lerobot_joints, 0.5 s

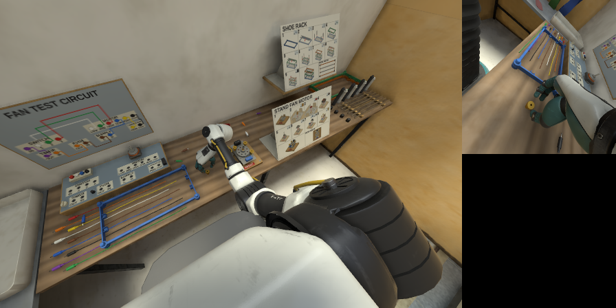R joints 23 0 79 37 -99 -82, 463 -123 860, 0 0 -100, 2 100 0, 30, tips 15 25 124, 24 69 125, 6 69 125, -10 40 66, -21 39 59. Torso joints 459. Base. Head -29 55. Camera 54 -36 1553, 50 -28 -82, -49 -87 0
{"j1.pos": 22.6, "j2.pos": -0.3, "j3.pos": 79.3, "j4.pos": 37.3, "j5.pos": -98.8, "j6.pos": -81.9, "grip.pos": 31, "thumb_x.pos": 15.3, "thumb_y.pos": 24.7, "thumb_z.pos": 123.8, "index_x.pos": 24.0, "index_y.pos": 69.4, "index_z.pos": 125.1, "middle_x.pos": 5.8, "middle_y.pos": 69.0, "middle_z.pos": 124.8, "ring_x.pos": -9.7, "ring_y.pos": 40.3, "ring_z.pos": 65.6, "little_x.pos": -21.0, "little_y.pos": 39.0, "little_z.pos": 59.3, "t1.pos": 458.6, "forward.pos": 0.0, "left.pos": 0.0, "turn_left.pos": 0.0, "pan.pos": -29.1, "tilt.pos": 54.9}

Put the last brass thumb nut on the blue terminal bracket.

{"j1.pos": 23.1, "j2.pos": -0.8, "j3.pos": 78.2, "j4.pos": 37.0, "j5.pos": -99.2, "j6.pos": -83.4, "grip.pos": 31, "thumb_x.pos": 15.4, "thumb_y.pos": 24.7, "thumb_z.pos": 123.8, "index_x.pos": 24.0, "index_y.pos": 69.5, "index_z.pos": 125.1, "middle_x.pos": 5.8, "middle_y.pos": 69.1, "middle_z.pos": 124.8, "ring_x.pos": -9.9, "ring_y.pos": 40.0, "ring_z.pos": 65.5, "little_x.pos": -21.1, "little_y.pos": 39.0, "little_z.pos": 59.1, "t1.pos": 458.6, "forward.pos": 0.0, "left.pos": -0.1, "turn_left.pos": 0.0, "pan.pos": -29.1, "tilt.pos": 54.9}
